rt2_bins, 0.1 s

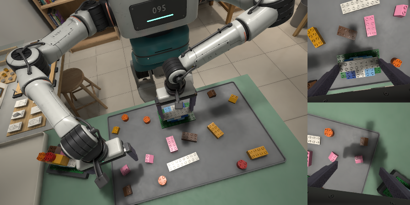R 558 -288 882, 0 -1 -100, 12 -99 0, 128. L 397 -20 851, 0 0 -100, 0 -100 0, 120. Base. Camera 718 -97 1470, -54 -1 -84, 21 97 -15

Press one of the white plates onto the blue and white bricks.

0 128 128 128 128 128 128 0 128 128 124 128 128 128 35 128 128 128
